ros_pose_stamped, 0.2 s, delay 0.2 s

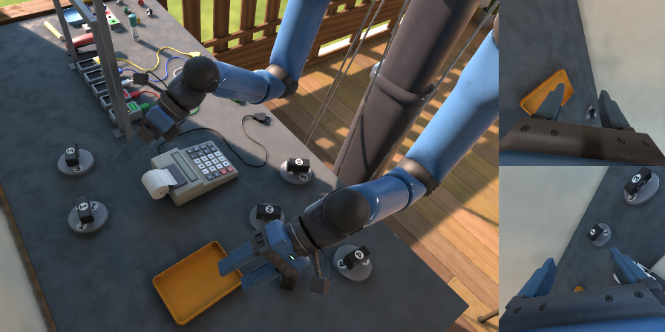R 606 -201 1069, 76 -9 -64, -55 -60 -58, 94. L 590 141 1049, 76 -28 -58, 43 -45 78, 60. Base. Camera 782 315 1678, -46 -43 -78, -76 64 9
right_pose: {position: {x: 0.6061, y: -0.2007, z: 1.0690}, orientation: {x: -0.802, y: 0.421, z: -0.394, w: 0.154}}
right_gripper: {position: 0.0940}
left_pose: {position: {x: 0.5902, y: 0.1407, z: 1.0487}, orientation: {x: 0.793, y: 0.402, z: 0.312, w: 0.335}}
left_gripper: {position: 0.0604}
base: {forward: 0.0000, left: 0.0000, turn_left: 0.000}

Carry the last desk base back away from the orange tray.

right_pose: {position: {x: 0.5487, y: -0.1709, z: 1.0710}, orientation: {x: -0.803, y: 0.387, z: -0.407, w: 0.198}}
left_pose: {position: {x: 0.5900, y: 0.1406, z: 1.0490}, orientation: {x: 0.793, y: 0.402, z: 0.312, w: 0.335}}
base: {forward: 0.0001, left: 0.0000, turn_left: 0.000}
